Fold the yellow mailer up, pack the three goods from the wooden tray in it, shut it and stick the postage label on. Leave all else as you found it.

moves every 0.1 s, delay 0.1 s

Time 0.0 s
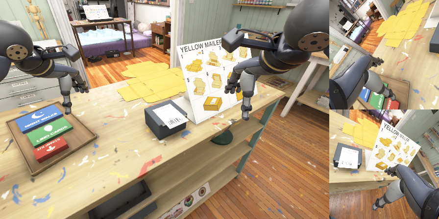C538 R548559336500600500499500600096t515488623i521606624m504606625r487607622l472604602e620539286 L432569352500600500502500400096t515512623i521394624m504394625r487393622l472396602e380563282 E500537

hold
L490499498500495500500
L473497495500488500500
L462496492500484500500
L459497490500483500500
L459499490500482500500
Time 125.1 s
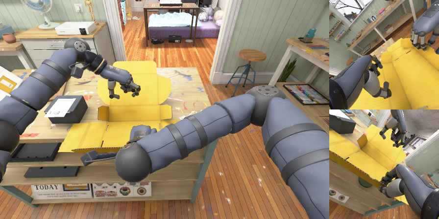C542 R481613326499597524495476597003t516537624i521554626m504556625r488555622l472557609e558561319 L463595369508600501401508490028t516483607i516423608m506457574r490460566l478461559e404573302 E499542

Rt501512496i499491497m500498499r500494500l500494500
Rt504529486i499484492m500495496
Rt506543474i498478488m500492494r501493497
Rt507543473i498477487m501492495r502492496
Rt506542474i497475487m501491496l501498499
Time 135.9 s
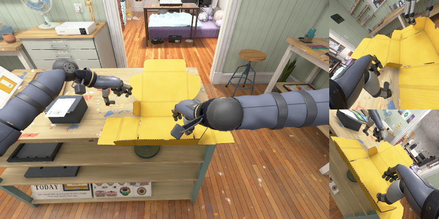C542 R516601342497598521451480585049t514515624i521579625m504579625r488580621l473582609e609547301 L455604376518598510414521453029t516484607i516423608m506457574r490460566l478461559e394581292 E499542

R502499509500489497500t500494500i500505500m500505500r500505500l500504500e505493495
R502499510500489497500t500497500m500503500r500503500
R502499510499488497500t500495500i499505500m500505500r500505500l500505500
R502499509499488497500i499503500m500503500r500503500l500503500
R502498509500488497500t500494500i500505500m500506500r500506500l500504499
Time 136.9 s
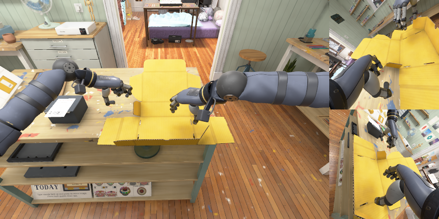C542 R518600353500598519417489555075t515502624i521592625m504592625r487593622l473592608e611541298 L455604376518598510414521453029t516484607i516423608m506457574r490460566l478461559e394581292 E499542

R502499510500488497500t500494500i500506500m500505500r500505500l499506497e496498503
R502499510500488497500i500503500l500504498e496498503
R502499509500488497500t500494500i500505500m500506500r500506500l500506497
R502499509499488497500t500497500m500504500r500504500
R502500510499488497500t500496500i500505500m500505500r500505500l499506497 L500500500
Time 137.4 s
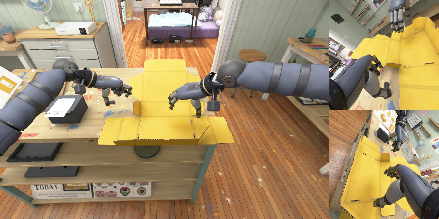C542 R519600358501598519407494535091t515493624i521600625m504600626r487600622l473597606e609541300 L455604376518598510414521453029t516484607i516423608m506457574r490460566l478461559e394581292 E499542

R502502510500488497500t500497500m500504500r500504500
R502506509500488497500t500496499i500504499m500505500r500505500l499505497
R502510508500490497500r500503500
R501524506500494498500
R501538503500497499500e496516505
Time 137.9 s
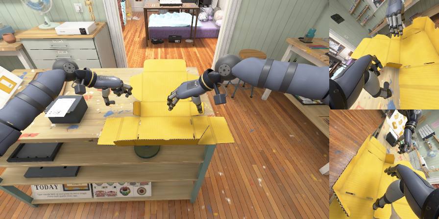C542 R521603363503598519401500516096t515489623i521605624m504606626r487607622l473601604e606546304 L455604376518598510414521453029t516484607i516423608m506457574r490460566l478461559e394581292 E499542

R501540501
R500534500
R500527499
R500522499
R501520500
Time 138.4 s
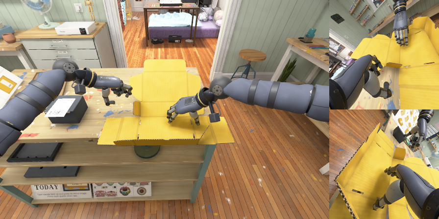C542 R521621363503598519401500514096t515488623i521605624m504606626r487607622l473601604e604555306 L455604376518598510414521453029t516484607i516423608m506457574r490460566l478461559e394581292 E499542

R500519500
R501516499e498503502
Rt501500500i500501500
hold
Rt503501501m501502501
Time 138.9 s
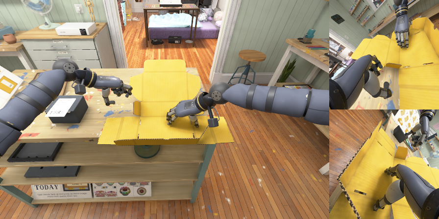C542 R520624364501598521401498515096t513487622i520605624m503605625r487607622l473601604e604557307 L455604377518598510414521453029t516484607i516423608m506457574r490460566l478461559e394581293 E499542

hold
Rt504501501m502503501
Ri501502499 L501501502
Ri501503499 L509500503502506503500
Rt504502501i501503499 L518499504504512506500
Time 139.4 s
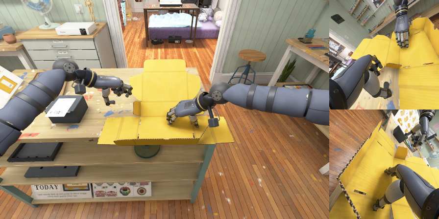C542 R520624364501598521401498515096t514487623i521604625m504605625r487607622l473601604e604557307 L455603376518598510414521454029t516484607i516423608m506457574r490460566l478461559e394581293 E499542

Rm502504501 L524498505506515507500
Rt504502501i501502499m502504500 L524498504506516507500
Rt504502501 L522498504506516507500
L520499504506514507500
Rm501505501 L516501503504510505500
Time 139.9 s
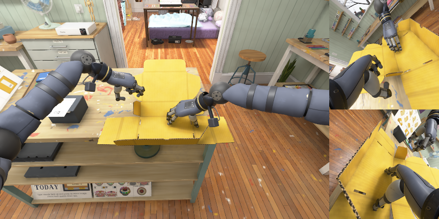C542 R520624364501598521401498515096t514487623i521605624m504605625r487607622l473601604e604556307 L467602378509598518402512482029t516484607i516423608m506457574r490460566l478461559e403578301 E499542

L510504503502506503500
Rt504502501 L505509503501504501500
Rm501505500 L502516503
L500524502
Rt505502501i500503499m501506500 L500528502500500500500
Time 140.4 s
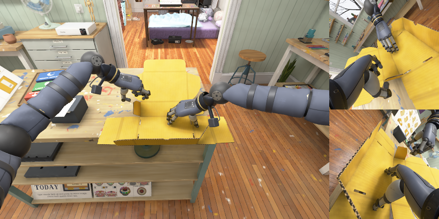C542 R520624364501598521401497514096t515487623i521605624m504605626r487607622l473601604e604557307 L471606378507598520401509492029t516484607i516423608m506457574r490460566l478461559e408579304 E499542

L500522502
L500511502
L501505502
Rt505502501i500499500 Lt500498500i501503500
Ri500498501 L502501501i501503499e499496501
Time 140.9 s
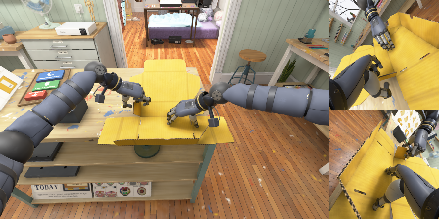C542 R520624364501598521401498514096t515488623i521608623m504606625r487607622l473601604e604556307 L471613378507598521401509492029t516484607i516423608m506457574r490460566l478461559e408583302 E499542

Rm500506500 L503499500t500492499i501508498m500500498r500499498l500500498
L504498500t500496500i500503500m499500500r500499500l501500500
Rm500507500 L504500500t500494499i500506499m500500499r500500499l501500499
Rm501507499 L505500500t500502500i500501501m500500501r500500501l500500501
Ri499498501 L506499500t501499500i501504501
